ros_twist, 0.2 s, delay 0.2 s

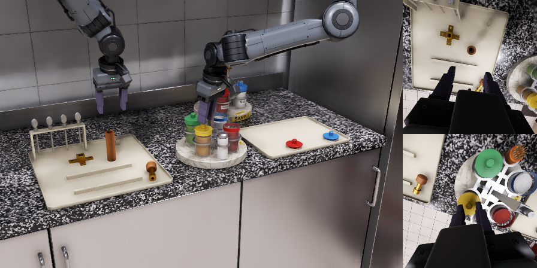R 163 108 994, 18 11 -98, 50 -86 0, 25. L 252 375 1041, 21 0 -98, 0 -100 0, 59. Base. Camera -1056 720 1522, 83 -41 -39, -44 -90 1

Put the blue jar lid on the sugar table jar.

right_twist: {linear: {x: -0.016, y: -0.252, z: -0.040}, angular: {x: -0.05, y: 0.11, z: 0.00}}
right_gripper: {position: 0.030}
left_twist: {linear: {x: 0.000, y: 0.000, z: 0.000}, angular: {x: 0.00, y: 0.00, z: 0.00}}
left_gripper: {position: 0.059}
cmd_vel: {linear: {x: 0.000, y: 0.000}, angular: {z: 0.00}}
